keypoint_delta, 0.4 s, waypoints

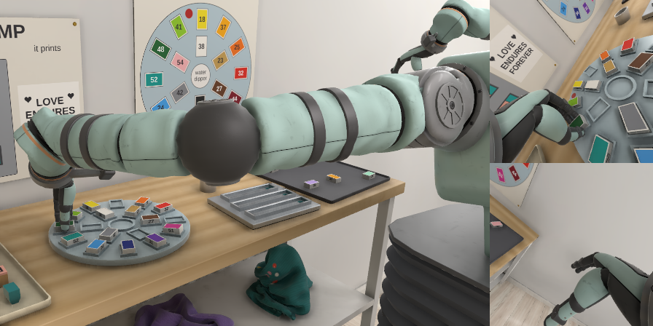R 434 190 1299, 0 100 0, -55 0 84, 81, tips 13 -10 103, 18 89 104, 3 90 105. L -284 370 762, -2 100 3, 34 3 -94, 14, tips 13 -25 105, 18 -51 106, 3 -52 105. Base. Camera 1199, 2 31 95, 100 -5 0

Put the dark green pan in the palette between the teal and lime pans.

R500500500500500500500500500 L500503499495499513504500488t502485495i499510496m500505498 B500500500
